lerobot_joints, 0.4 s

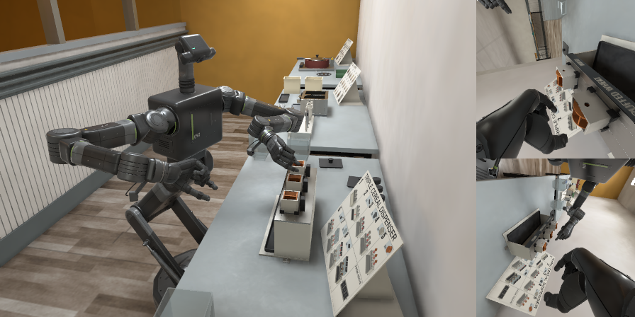R joints 46 99 -42 100 159 -59 -146, 438 -400 342, 82 28 -51, -32 95 1, 29, tips 15 17 124, 15 78 126, 6 44 74, -10 40 65, -22 39 59. L joints 72 31 -78 128 12 -80 4, 492 35 259, 80 31 -52, -38 93 -3, 30, tips 15 -16 125, 15 -78 125, 7 -44 74, -10 -40 66, -22 -39 59. Torso joints 260. Base. Camera 1033 -1081 831, -54 74 -40, 82 57 -4
{"right_j1.pos": 46.0, "right_j2.pos": 98.7, "right_j3.pos": -42.0, "right_j4.pos": 99.6, "right_j5.pos": 159.2, "right_j6.pos": -59.0, "right_j7.pos": -145.9, "right_grip.pos": 30, "right_thumb_x.pos": 14.6, "right_thumb_y.pos": 16.5, "right_thumb_z.pos": 124.2, "right_index_x.pos": 15.0, "right_index_y.pos": 77.7, "right_index_z.pos": 125.6, "right_middle_x.pos": 6.5, "right_middle_y.pos": 43.6, "right_middle_z.pos": 74.4, "right_ring_x.pos": -9.6, "right_ring_y.pos": 40.4, "right_ring_z.pos": 65.5, "right_little_x.pos": -21.6, "right_little_y.pos": 39.1, "right_little_z.pos": 59.3, "left_j1.pos": 72.0, "left_j2.pos": 31.0, "left_j3.pos": -77.7, "left_j4.pos": 127.6, "left_j5.pos": 12.0, "left_j6.pos": -79.7, "left_j7.pos": 4.0, "left_grip.pos": 31, "left_thumb_x.pos": 14.9, "left_thumb_y.pos": -16.0, "left_thumb_z.pos": 124.5, "left_index_x.pos": 15.2, "left_index_y.pos": -77.8, "left_index_z.pos": 125.1, "left_middle_x.pos": 6.5, "left_middle_y.pos": -43.8, "left_middle_z.pos": 73.9, "left_ring_x.pos": -9.8, "left_ring_y.pos": -40.0, "left_ring_z.pos": 66.1, "left_little_x.pos": -21.6, "left_little_y.pos": -39.1, "left_little_z.pos": 59.3, "t1.pos": 260.0, "forward.pos": 0.0, "left.pos": 0.0, "turn_left.pos": 0.0}

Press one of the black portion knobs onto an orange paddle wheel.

{"right_j1.pos": 46.0, "right_j2.pos": 98.7, "right_j3.pos": -42.0, "right_j4.pos": 99.6, "right_j5.pos": 159.2, "right_j6.pos": -59.0, "right_j7.pos": -145.8, "right_grip.pos": 30, "right_thumb_x.pos": 14.7, "right_thumb_y.pos": 16.3, "right_thumb_z.pos": 124.3, "right_index_x.pos": 15.0, "right_index_y.pos": 77.9, "right_index_z.pos": 125.6, "right_middle_x.pos": 6.4, "right_middle_y.pos": 43.5, "right_middle_z.pos": 73.6, "right_ring_x.pos": -9.6, "right_ring_y.pos": 40.4, "right_ring_z.pos": 65.6, "right_little_x.pos": -21.2, "right_little_y.pos": 39.2, "right_little_z.pos": 58.9, "left_j1.pos": 76.1, "left_j2.pos": 30.2, "left_j3.pos": -74.2, "left_j4.pos": 128.5, "left_j5.pos": 18.3, "left_j6.pos": -82.8, "left_j7.pos": 2.3, "left_grip.pos": 32, "left_thumb_x.pos": 15.1, "left_thumb_y.pos": -15.5, "left_thumb_z.pos": 124.5, "left_index_x.pos": 15.2, "left_index_y.pos": -77.9, "left_index_z.pos": 125.1, "left_middle_x.pos": 5.7, "left_middle_y.pos": -43.9, "left_middle_z.pos": 73.2, "left_ring_x.pos": -9.9, "left_ring_y.pos": -39.9, "left_ring_z.pos": 66.1, "left_little_x.pos": -21.4, "left_little_y.pos": -39.1, "left_little_z.pos": 59.3, "t1.pos": 259.7, "forward.pos": 0.0, "left.pos": 0.0, "turn_left.pos": 0.0}
